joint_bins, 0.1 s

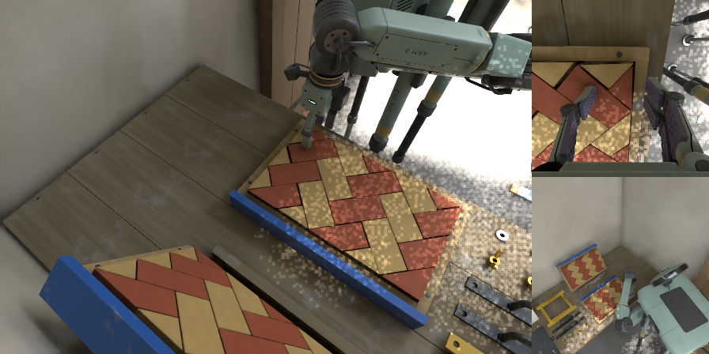R joints -115 103 51 143 50 100 35, 404 137 912, 0 -1 -100, -95 -31 1, 66. Torso joints 547. Base. Camera 765 453 1454, -31 -44 -84, -81 59 -1

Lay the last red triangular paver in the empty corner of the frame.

129 130 124 125 124 130 128 141 128 128 128 128
